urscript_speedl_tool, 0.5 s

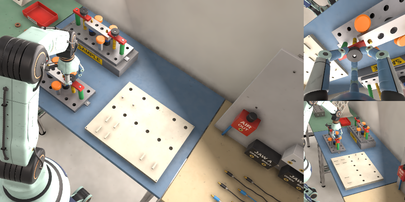R -206 1026 680, 0 100 0, 4 0 100, 32, tips 0 -24 146, 21 11 146, -21 12 146. Base. Camera 1149, 14 86 50, 99 -16 0

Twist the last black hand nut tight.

speedl(in_tool([0.000, -0.001, 0.002, 0.00, 0.00, 1.99]), a=5)
rq_move(225)
set_thumb([0.000, -0.013, 0.009])
set_index([0.012, 0.009, 0.010])
set_middle([-0.012, 0.006, 0.010])
set_base([0.000, 0.000, 0.000])
